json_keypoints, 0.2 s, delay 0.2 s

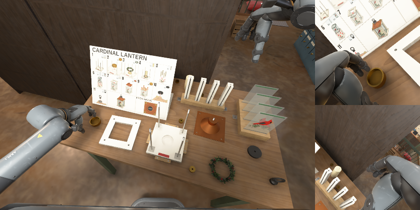R 539 -268 1250, 0 0 -100, 100 0 0, 96, tips 17 -13 122, 29 106 123, 6 107 125, -18 107 121. L 472 339 896, 0 0 -100, -98 20 0, 73, tips 17 -2 123, 28 -92 125, 6 -92 125, -13 -40 67. Base. Head 1 53. Camera 125 1 1496, 60 1 -80, 2 -100 0
{"right": {"points": [539.3, -268.0, 1370.3, 481.3, -267.9, 1250.3, 597.3, -268.1, 1250.2], "thumb": [16.9, -12.7, 121.9], "index": [29.1, 106.0, 123.5], "middle": [5.6, 107.0, 124.6], "ring": [-18.0, 106.8, 121.1]}, "left": {"points": [472.4, 338.6, 1015.8, 426.6, 348.3, 895.9, 518.1, 330.0, 895.8], "thumb": [17.0, -2.0, 123.4], "index": [27.7, -91.9, 124.6], "middle": [5.6, -91.9, 124.6], "ring": [-13.1, -40.4, 66.7]}, "base": [0.0, 0.0, 0.000], "head": [0.016, 0.921]}

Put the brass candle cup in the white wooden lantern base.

{"right": {"points": [539.4, -268.2, 1370.1, 481.4, -268.1, 1250.2, 597.4, -268.3, 1250.1]}, "left": {"points": [484.6, 328.0, 1023.8, 439.1, 337.7, 903.8, 530.7, 319.4, 903.9], "thumb": [17.1, -1.8, 123.3], "index": [27.7, -91.8, 124.4], "middle": [5.6, -92.1, 124.6], "ring": [-13.2, -40.6, 66.9]}}
